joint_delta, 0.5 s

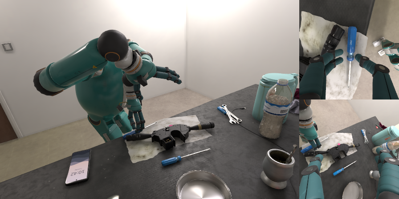R joints 29 95 8 79 132 -93 -11, 442 -446 279, 26 66 -71, 88 13 45, 126, tips 0 -75 146, 12 74 147, -12 74 147. L joints 110 -23 -72 47 -102 76 -127, 299 -355 34, 8 -20 -98, -77 61 -18, 29, tips 0 23 146, 12 -22 147, -12 -22 147. Torso joints 456. Camera 582 -973 493, -28 86 -42, 96 28 -8

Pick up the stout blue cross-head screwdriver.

R497507491500509507494500t500500500i500500500m500500500 L501501483501512488502501t500500500i500500500m500500500
